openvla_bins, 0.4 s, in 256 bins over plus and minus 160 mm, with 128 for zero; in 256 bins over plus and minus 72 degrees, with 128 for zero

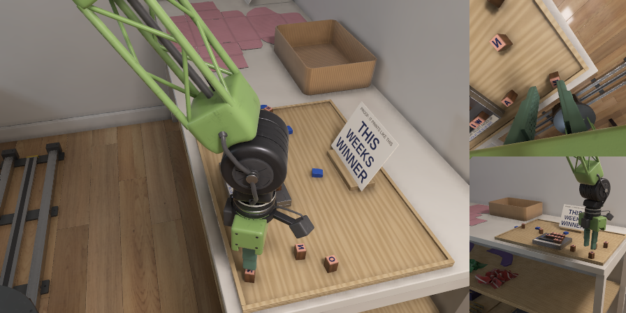R 30 176 715, 0 76 66, -22 64 -74, 30. Camera 651, -1 -76 -65

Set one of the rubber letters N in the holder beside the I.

128 136 122 128 123 124 73
